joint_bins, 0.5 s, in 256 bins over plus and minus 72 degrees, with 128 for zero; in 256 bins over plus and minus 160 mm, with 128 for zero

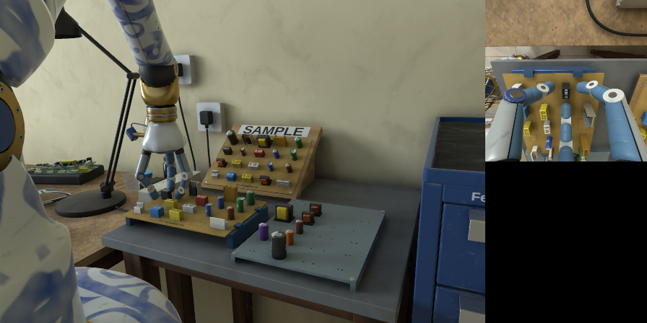R joints -28 47 0 82 2 50 56, 546 265 36, 1 4 -100, 87 -50 -1, 39, tips 0 -29 147, 24 14 147, -23 13 147. Torso joints 512. Base. Camera -13 -245 277, 84 49 -24, 49 -87 -5

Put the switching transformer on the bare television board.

128 126 128 129 128 129 128 78 128 128 128 128 128 128 128 128 128 128 128 128 128
